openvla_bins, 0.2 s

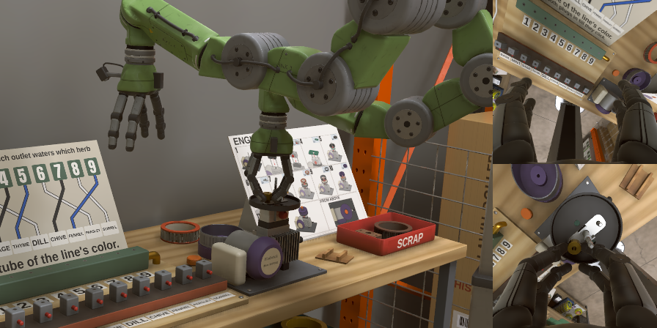R 49 66 1807, -6 98 21, 100 4 7, 17, tips 19 -17 147, 18 16 147, -18 13 146, -18 -13 147. L -217 -52 1641, -5 98 21, 30 -18 93, 126, tips 18 74 147, 18 -74 147, -18 -74 147, -18 74 147. Base. Camera 635, 5 -98 -21

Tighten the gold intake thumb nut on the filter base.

125 128 128 127 170 138 1 128 133 125 128 117 125 128 120 125 128 137 124 128 128 128 128 128 128 255 128 128 128 128 128 128 128 128 128 128 128 128 128 128 128
